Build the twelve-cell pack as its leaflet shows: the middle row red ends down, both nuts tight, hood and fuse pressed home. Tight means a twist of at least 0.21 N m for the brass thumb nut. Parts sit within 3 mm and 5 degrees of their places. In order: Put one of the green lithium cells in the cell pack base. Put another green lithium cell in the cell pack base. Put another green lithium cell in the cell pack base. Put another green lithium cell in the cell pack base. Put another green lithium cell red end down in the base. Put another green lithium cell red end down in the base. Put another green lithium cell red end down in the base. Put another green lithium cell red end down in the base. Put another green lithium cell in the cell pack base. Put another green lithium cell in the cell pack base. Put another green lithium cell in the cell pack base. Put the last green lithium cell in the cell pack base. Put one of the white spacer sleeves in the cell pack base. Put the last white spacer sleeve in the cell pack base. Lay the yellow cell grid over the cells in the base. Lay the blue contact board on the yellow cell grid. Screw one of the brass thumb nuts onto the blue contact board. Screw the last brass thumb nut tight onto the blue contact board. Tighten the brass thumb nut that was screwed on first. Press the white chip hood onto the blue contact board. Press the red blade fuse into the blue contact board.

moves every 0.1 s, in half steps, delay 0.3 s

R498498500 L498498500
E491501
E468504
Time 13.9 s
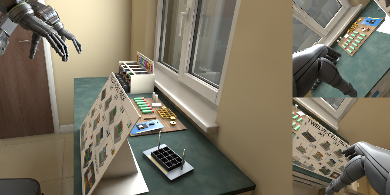C522 R429529406500600500600500510081t513490603i518589604m503590605r489590602l476588586e346489357 L402545524500600500400500490080t513510603i518411604m503410605r489410602l476412586e320493569

E436508
E404512
E379515
E364517
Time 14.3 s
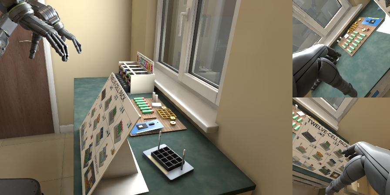C522 R430528406500600500600500510081t513490603i518589604m503590605r489590602l476588586e346489357 L402545524500600500400500490080t513510603i518411604m503410605r489410602l476412586e320493569

E363517
E376515
E402512
L497500500 E437508
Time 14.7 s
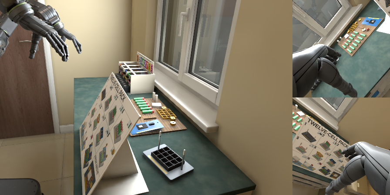C522 R430528406500600500600500510081t513490603i518589604m503590605r489590602l476588586e346489357 L402545524500600500400500490080t513510603i518411604m503410605r489410602l476412586e320493569

hold
hold
hold
hold
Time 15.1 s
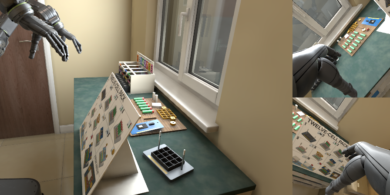C522 R430528406500600500600500510081t513490603i518589604m503590605r489590602l476588586e346489357 L402545524500600500400500490080t513510603i518411604m503410605r489410602l476412586e320493569

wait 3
R497492500e502494501 L497492500e501492498
R497478500e502478501 L497476500e501478498
R497458500e502462501 L497458500e501462498
R497444500e502450501 L497444500e501450498
R496440499e502444501 L497440500e501444498
